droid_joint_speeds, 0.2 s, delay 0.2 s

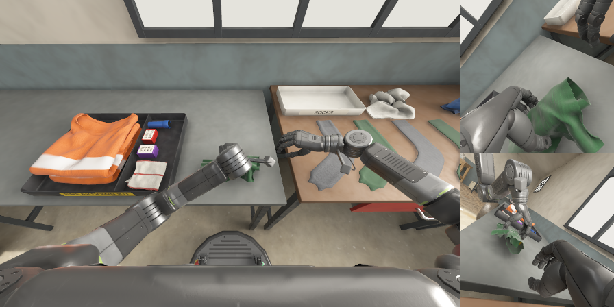R joints 34 63 -45 97 134 -46 -80, 442 -212 70, 16 50 -85, 27 80 53, 24, tips 15 27 125, 21 66 125, 4 67 125, -13 66 122, -27 69 109. L joints 35 6 -58 114 -5 -108 54, 408 -11 43, 4 8 -100, -100 0 -4, 62, tips 14 -5 124, 21 -80 126, 4 -82 126, -12 -72 121, -27 -76 109. Torso joints 282. Base. Head 0 52. Camera 90 -2 562, 58 0 -82, 0 -100 0

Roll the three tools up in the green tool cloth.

[0.00, 0.00, 0.00, 0.00, 0.00, 0.00, 0.00, 0.75, 0.000, 0.000, 0.000, 0.000, 0.000, 0.000, 0.000, 0.000, 0.000, 0.000, 0.000, 0.000, 0.000, 0.000, 0.000, 0.04, -0.03, -0.06, -0.04, -0.05, -0.05, -0.02, 0.52, 0.000, 0.000, 0.000, 0.000, 0.000, 0.000, 0.000, 0.000, 0.000, 0.000, 0.000, 0.000, 0.000, 0.000, 0.000, 0.000, 0.000, 0.000, 0.00, 0.00, 0.00]
